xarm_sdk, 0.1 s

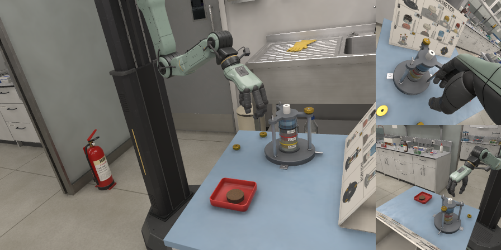R 573 -105 157, 0 0 -100, 92 -40 0, 36, tips 19 28 149, 31 84 150, 8 84 150, -13 48 80. Base. Camera 1067 -914 562, -65 65 -40, 75 64 -19
arm.set_servo_cartesian([572.8, -104.6, 157.0, -179.9, 0.3, 66.2])
arm.set_gripper_position(268)
arm.move_thumb(19.4, 28.5, 148.8)
arm.move_index(30.8, 83.7, 150.0)
arm.move_middle(8.0, 84.1, 150.1)
arm.move_ring(-13.5, 48.3, 79.6)
base.move(0.0, 0.0, 0.0)

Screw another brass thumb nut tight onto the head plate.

arm.set_servo_cartesian([556.1, -109.8, 143.9, -180.0, -0.1, 74.7])
arm.set_gripper_position(267)
arm.move_thumb(19.5, 28.6, 148.8)
arm.move_index(30.7, 84.2, 150.1)
arm.move_middle(7.9, 83.8, 149.4)
arm.move_ring(-13.4, 48.3, 79.8)
base.move(-0.1, 0.0, 0.0)
